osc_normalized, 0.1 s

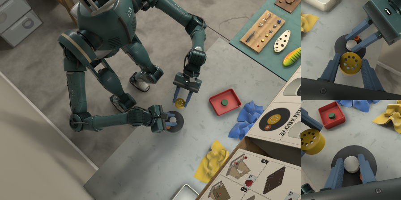R 556 -147 117, 45 57 -69, 79 -62 0, 30. L 535 -74 163, 22 -71 -66, -95 -31 1, 42. Base. Camera 721 -392 1207, -26 22 -94, 74 67 -5

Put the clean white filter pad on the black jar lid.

[0.000, 0.000, -0.005, 0.000, 0.000, 0.000, 0.99, 0.000, 0.000, 0.000, 0.000, 0.000, 0.000, 0.41, 0.000, 0.000, 0.000]
